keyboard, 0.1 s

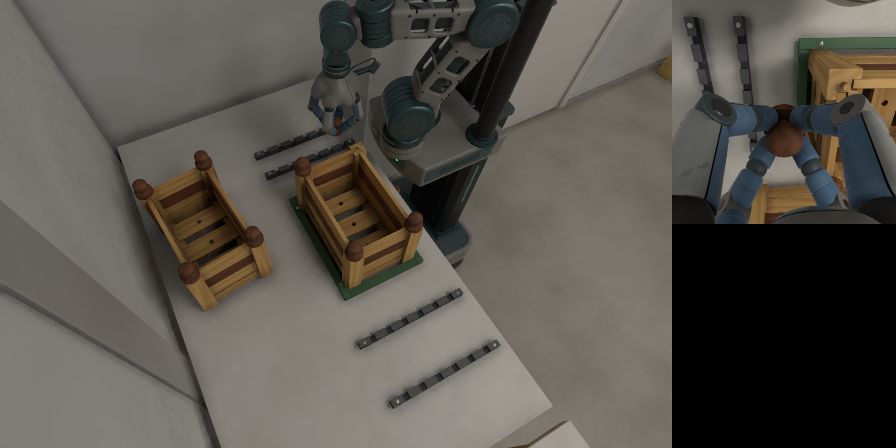R 3 777 747, -1 100 0, -31 0 -95, 22, tips 0 -21 156, 21 0 156, 0 20 157, -20 0 157. Base. Camera 979, 1 86 51, 100 -1 0

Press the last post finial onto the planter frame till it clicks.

> d15 r4 s10 x15 index -2 0 -1 middle 0 -1 -1 ring 1 0 -1
